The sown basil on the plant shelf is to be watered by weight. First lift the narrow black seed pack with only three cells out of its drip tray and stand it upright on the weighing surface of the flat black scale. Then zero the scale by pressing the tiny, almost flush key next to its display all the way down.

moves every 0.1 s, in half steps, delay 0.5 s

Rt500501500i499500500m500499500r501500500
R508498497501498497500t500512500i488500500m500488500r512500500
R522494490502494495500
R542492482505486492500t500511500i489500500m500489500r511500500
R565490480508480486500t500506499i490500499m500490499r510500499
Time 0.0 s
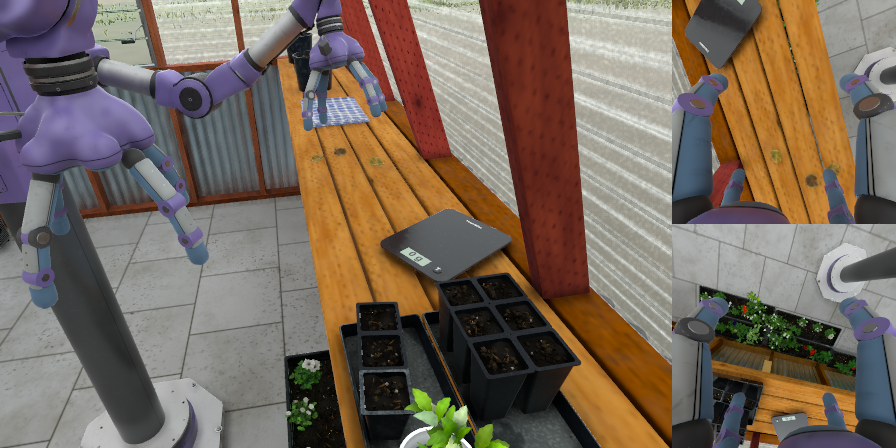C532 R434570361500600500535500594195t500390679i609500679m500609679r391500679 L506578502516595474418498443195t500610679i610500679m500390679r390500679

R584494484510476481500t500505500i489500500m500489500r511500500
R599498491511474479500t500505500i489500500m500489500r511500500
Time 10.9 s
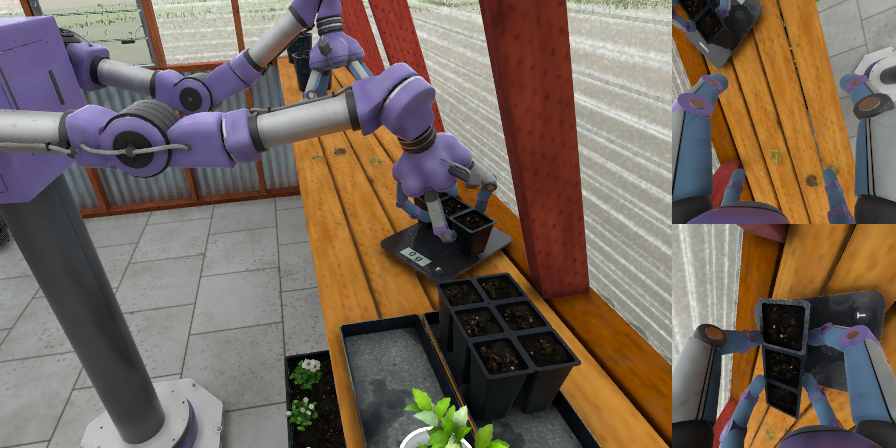C532 R554604427543587523412534533081t500448678i554501679m501549678r447500678 L507578502516595475418498443195t500610679i610500679m500390679r390500679

R500510500t500508498i488496497m496496499r511500497
Rt500502499i496498499m498499500r504500499
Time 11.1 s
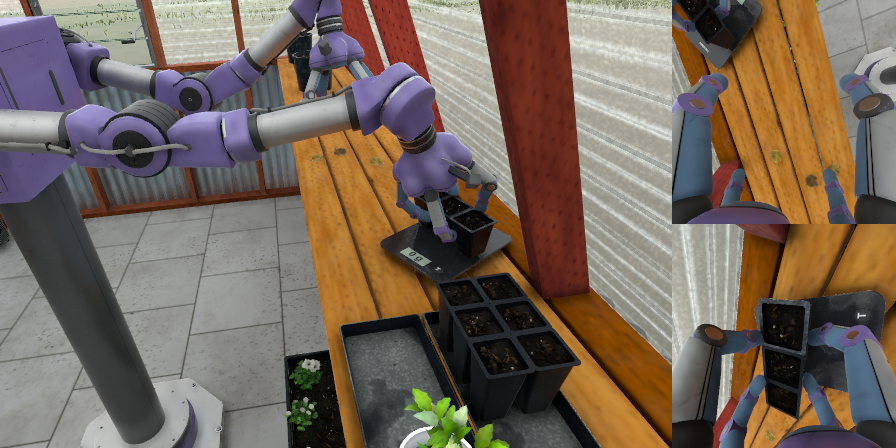C532 R554604427543587523412534533081t500448678i554501679m501549678r447500678 L507578502516595475418498443195t500610679i610500679m500390679r390500679

Rt500499500i501500500m500501500r499500500
Rt500496500i504499500m500503500r497500500
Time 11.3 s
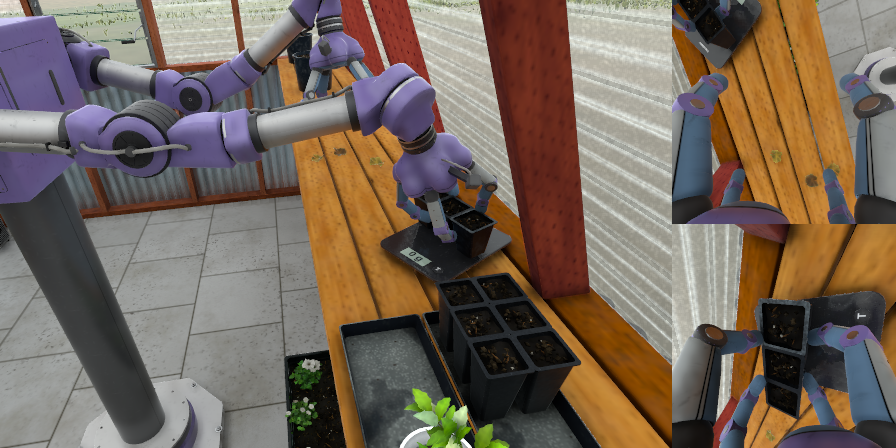C532 R554605427542587524412533534081t500448678i554501679m501549678r447500678 L506578502516595475418498443195t500610679i610500679m500390679r390500679

Rt500495500i505499500m500506500r496501500
Rt500491500i509498500m499513500r492501500
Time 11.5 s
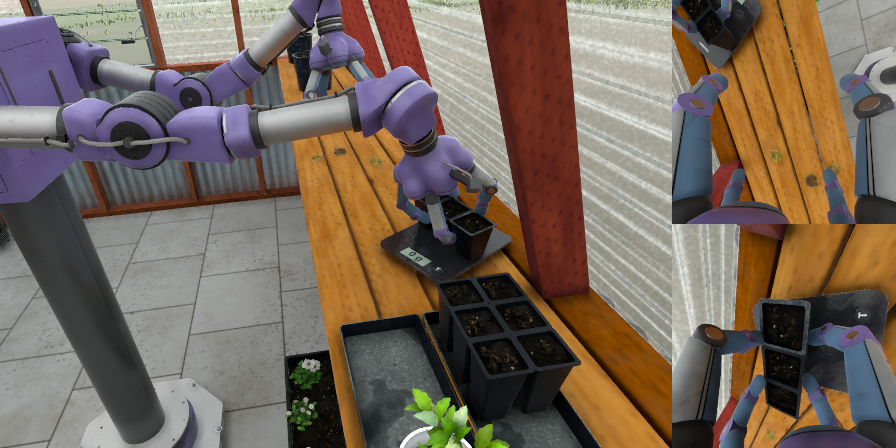C532 R554606427542587525412533534081t500448678i554501679m501549678r447499678 L506578502516595475418498443195t500610679i610500679m500390679r390500679

Rt500491500m499513500r491501500
R500498500t500495500i503499500m499508500r495501500
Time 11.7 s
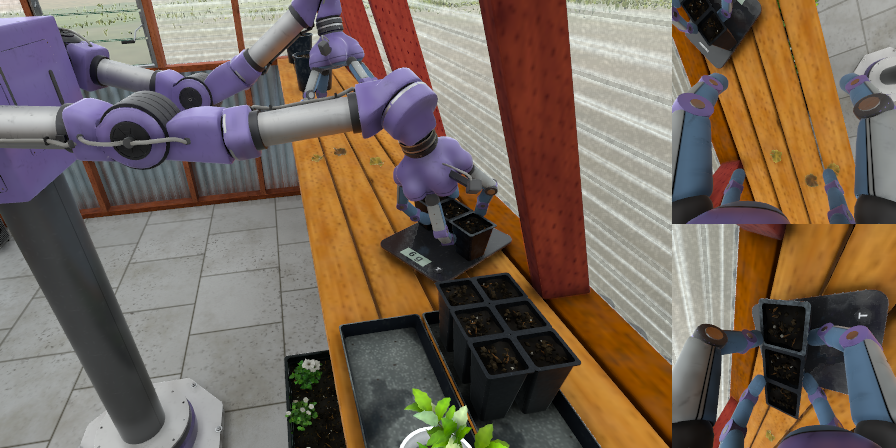C532 R554606427542587524412533534082t500448678i554502679m501549678r446499678 L506578502516595475418498443195t500610679i610500679m500390679r390500679

Rt500499500m499502500r500500501
Rr502500500
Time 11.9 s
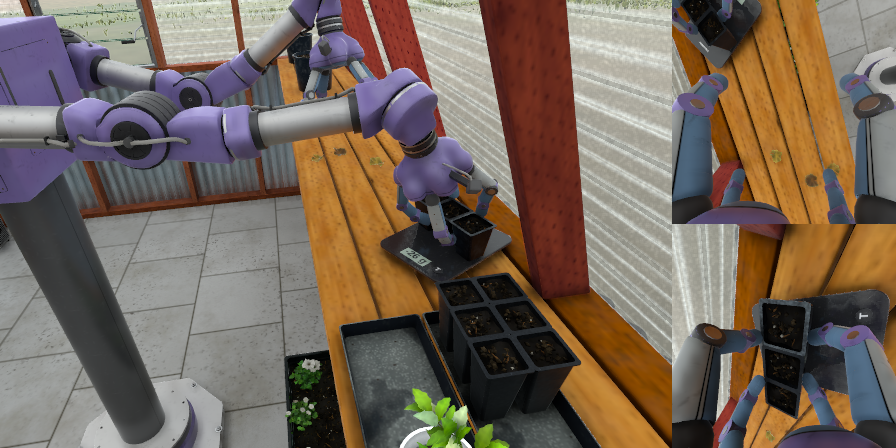C532 R554606427542587524412533534085t500446678i556502679m502550678r444499678 L506578502516595475418498443195t500610679i610500679m500390679r390500679

hold
Rr501500500
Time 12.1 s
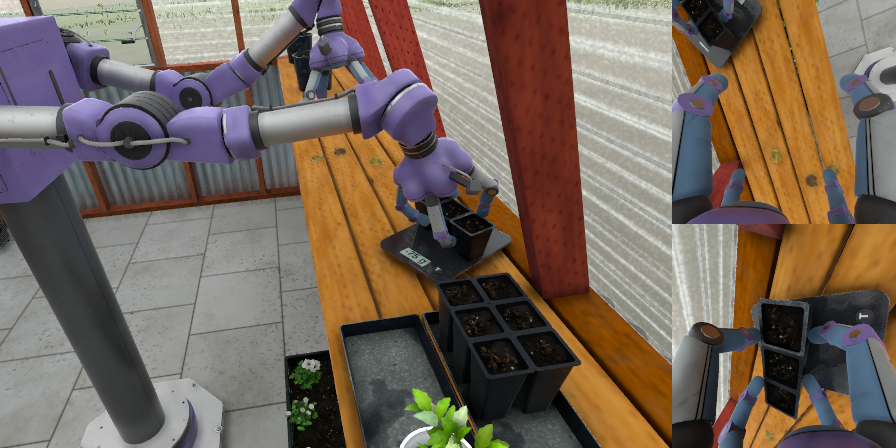C532 R554606427542587524412533534097t500440678i561501679m501557678r440500678 L506578502516595475418498443195t500610679i610500679m500390679r390500679

hold
hold
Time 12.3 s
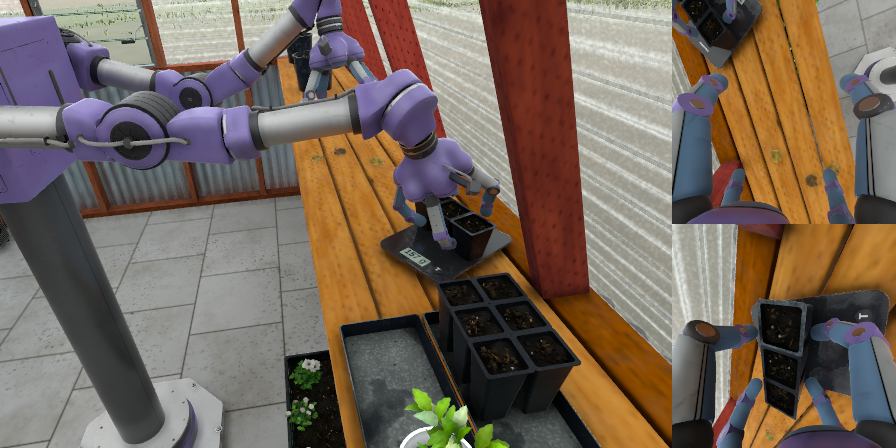C532 R554606427542587524412533534105t500437678i563500679m501562678r436500678 L506578502516595475418498443195t500610679i610500679m500390679r390500679

R495492498
R489480493
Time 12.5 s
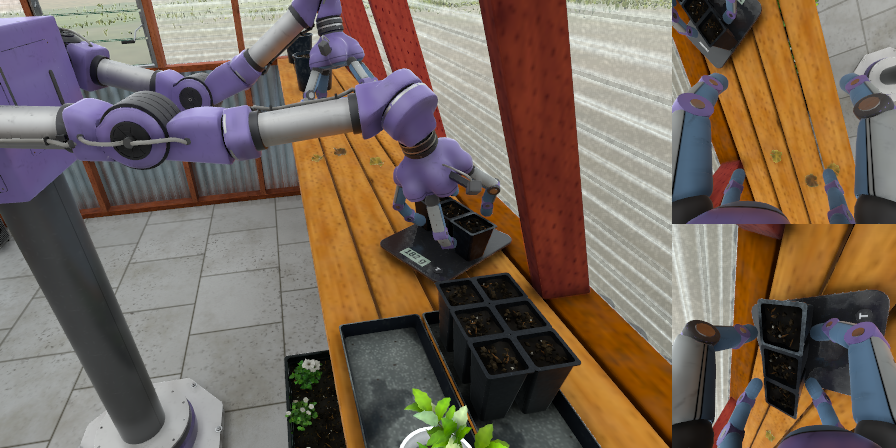C532 R554606427542587525412533534105t500438678i562500679m500562678r438500679 L506578502516595475418498443195t500610679i610500679m500390679r390500679

R479468484498500501500
R471462474496500500500
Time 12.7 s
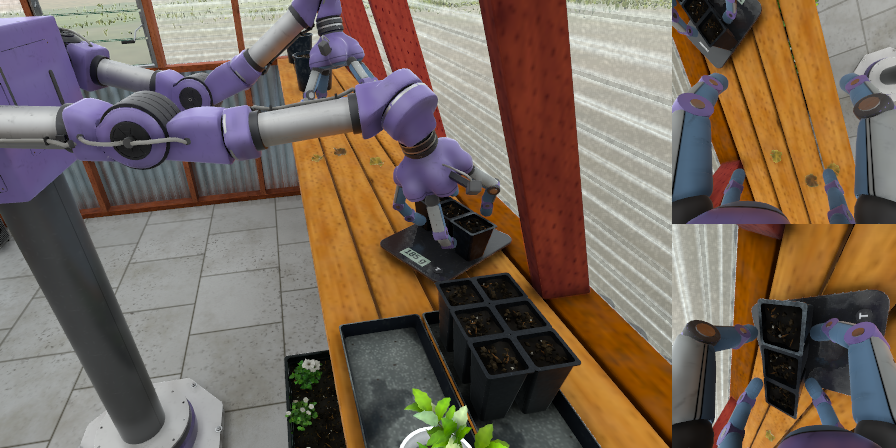C532 R554606427542587525412533534104t500438678i562500679m500562678r438500679 L506578502516595475418498443195t500610679i610500679m500390679r390500679

R463472456489502498500
R457488441484504497500
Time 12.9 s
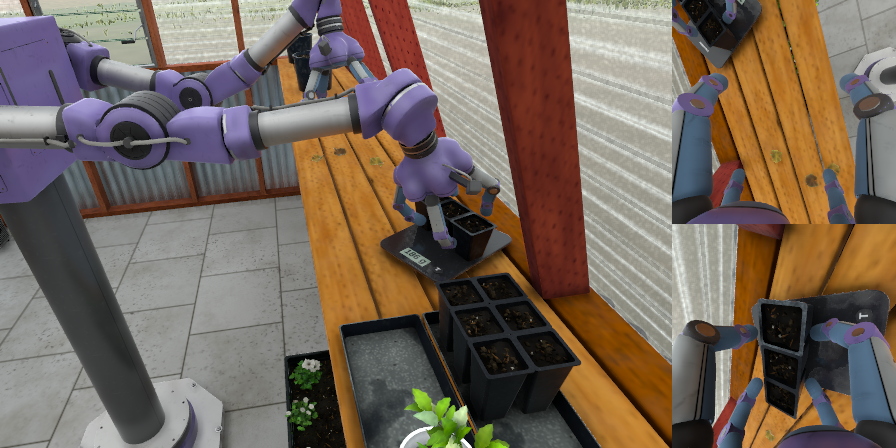C532 R554606427542587525412533534104t500438678i562500679m500562678r438500679 L506578502516595475418498443195t500610679i610500679m500390679r390500679

R456510433480506497500
R455528431477506496500
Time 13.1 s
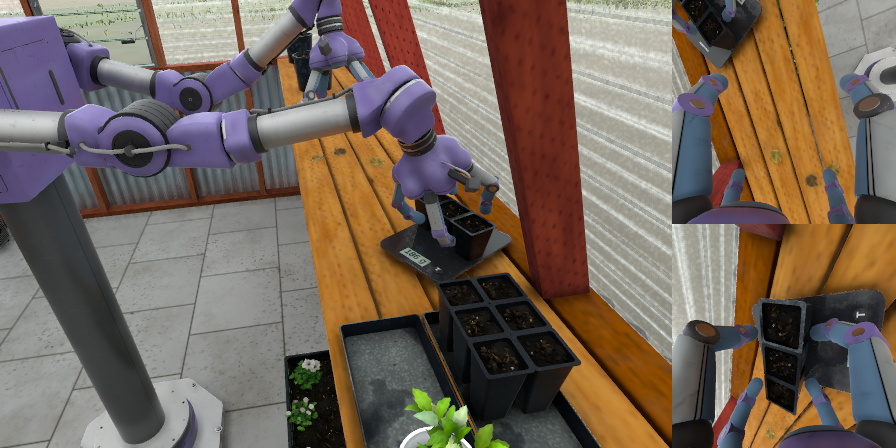C532 R552603426542587524412533534104t500438678i562500679m500562678r438500679 L506578502516595474418498443195t500610679i610500679m500390679r390500679

R461546442479506495500
R470554458482504496500
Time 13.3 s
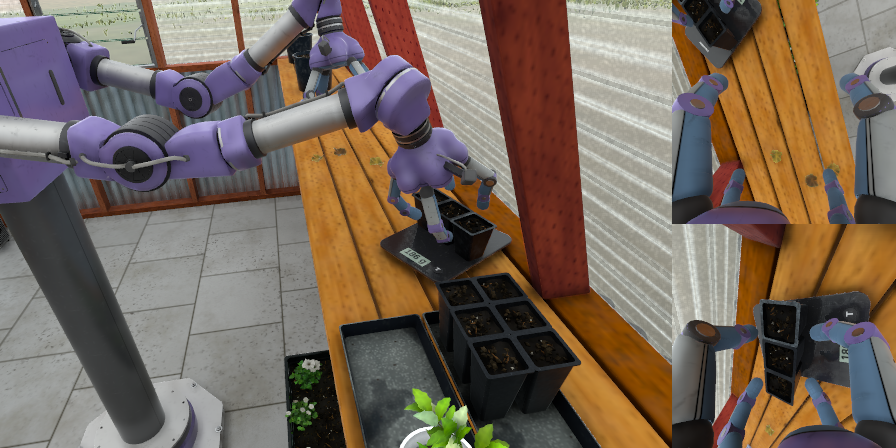C532 R549599423543588522412534534104t500438678i562500679m500562678r438500679 L506578502516595474418498443195t500610679i610500679m500390679r390500679

R480548473485504499500
R487532483489502500500
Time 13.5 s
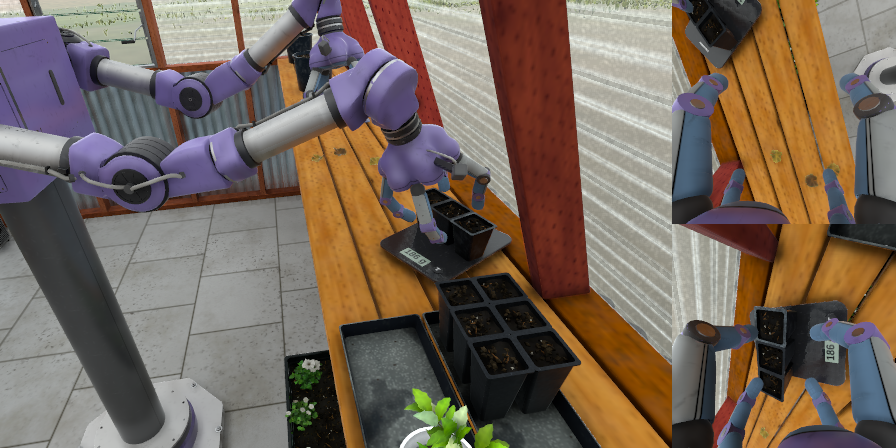C532 R544598416545588516414538533104t500438678i562500679m500562678r438500679 L506578502516595474418498443195t500610679i610500679m500390679r390500679

R492516490
hold
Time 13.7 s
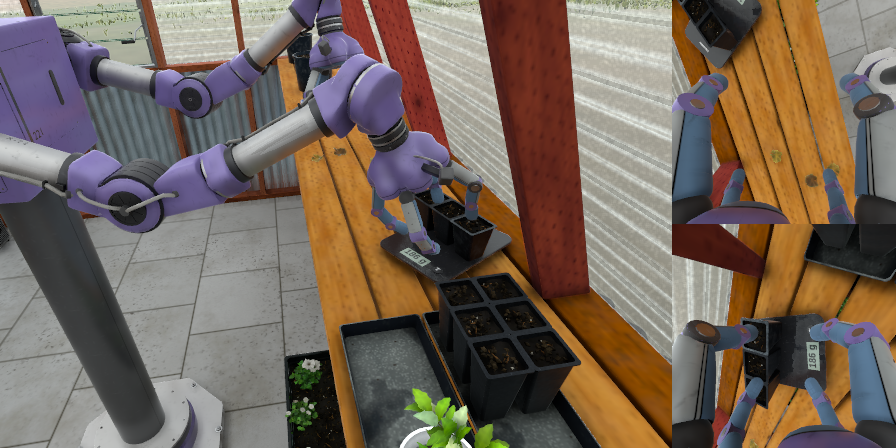C532 R540602408547588507415542531104t500438678i562500679m500562678r438500679 L506578502516595474418498443195t500610679i610500679m500390679r390500679

hold
hold
